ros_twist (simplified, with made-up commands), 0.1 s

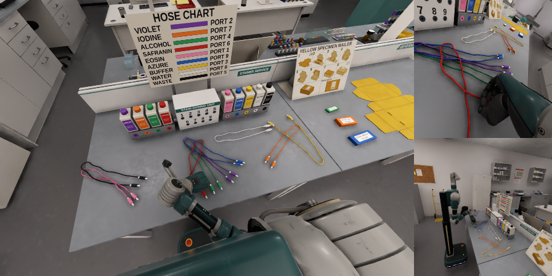R 346 -26 824, 20 6 -98, 21 -98 -2, 0, tips 17 41 107, 19 54 108, 7 45 62, -10 43 56, -22 42 51. Base. Head -15 56. Camera 120 -20 1512, 54 -14 -83, -26 -97 0

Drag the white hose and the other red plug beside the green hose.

twist: {linear: {x: 0.000, y: 0.000, z: 0.000}, angular: {x: 0.00, y: 0.00, z: 0.00}}
gripper: {position: 0.000}
thumb: {thumb_x: 0.000, thumb_y: 0.000, thumb_z: 0.000}
index: {index_x: 0.000, index_y: 0.000, index_z: 0.000}
middle: {middle_x: 0.000, middle_y: 0.000, middle_z: 0.000}
ring: {ring_x: 0.000, ring_y: 0.000, ring_z: 0.000}
little: {little_x: 0.000, little_y: 0.000, little_z: 0.000}
cmd_vel: {linear: {x: 0.000, y: 0.000}, angular: {z: 0.00}}
head: {pan: 0.00, tilt: 0.00}
